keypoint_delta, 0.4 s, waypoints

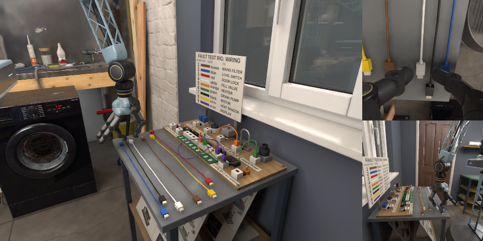R -235 403 882, 0 100 0, -88 0 -47, 27, tips 0 -26 176, 30 124 157, 0 24 178, -30 123 158. Base. Camera 447, -1 36 93, 100 2 0

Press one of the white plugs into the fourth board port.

R501521496503500503495500500t500499500i500501499m500501500r500502498 B500500500
